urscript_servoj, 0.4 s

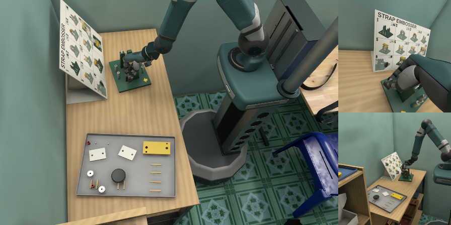R joints 17 34 132 -29 33, 530 -113 139, 25 26 -93, 73 -68 1, 0, tips 15 34 125, 16 54 126, 7 44 65. Torso joints 719. Base. Camera 580 617 1083, -17 -46 -87, -97 21 8
servoj([0.2996, 0.5959, 2.3107, -0.5016, 0.5718])
rq_move(255)
set_thumb([0.015, 0.034, 0.125])
set_index([0.016, 0.054, 0.126])
set_middle([0.007, 0.044, 0.065])
set_torso([0.719])
set_base([0.000, 0.000, 0.0000])

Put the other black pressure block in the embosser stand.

servoj([0.4633, 0.4430, 2.2611, -0.2901, 0.6318])
set_thumb([0.016, 0.043, 0.123])
set_index([0.017, 0.045, 0.123])
set_middle([0.007, 0.044, 0.064])
set_base([0.000, 0.000, -0.0001])
